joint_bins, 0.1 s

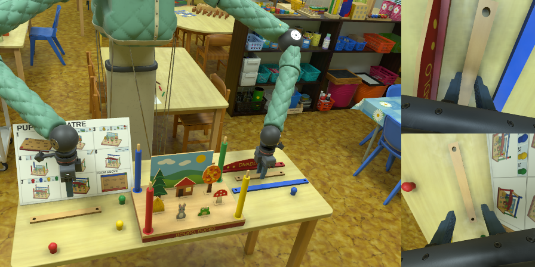R joints 62 54 -92 90 -108 66 132, 750 -392 125, 0 0 -100, -100 2 0, 50. L joints 57 53 -97 85 69 -55 -53, 711 423 15, 0 1 -100, 100 -4 0, 25. Torso joints 911. Camera 1790 -392 1006, -77 35 -53, 35 93 11

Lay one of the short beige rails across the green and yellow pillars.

125 126 128 122 129 125 123 116 128 128 128 128 128 128 128 1 128
